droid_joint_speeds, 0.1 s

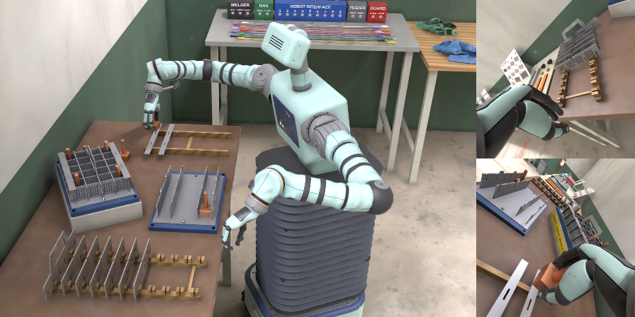R joints 59 72 -27 102 120 -87 11, 539 -259 120, -1 0 -100, 61 79 0, 32, tips 13 15 105, 18 60 106, 3 60 105. L joints 0 86 23 115 88 -81 64, 479 470 114, 9 1 -100, -96 -25 -9, 14, tips 12 -26 105, 17 -52 106, 4 -53 106. Torso joints 180. Base. Camera 864 1588 1105, -29 -80 -52, -94 33 0

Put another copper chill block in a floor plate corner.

[0.29, -0.23, -0.30, 0.49, -0.31, 0.07, 0.67, 0.78, 0.000, 0.000, 0.000, 0.000, 0.000, 0.000, 0.000, 0.000, 0.000, 0.00, 0.00, -0.01, 0.00, 0.00, 0.00, 0.00, 0.83, 0.000, 0.000, 0.000, 0.000, 0.000, 0.000, 0.000, 0.000, 0.000, 0.000, 0.000, 0.000, 0.00]
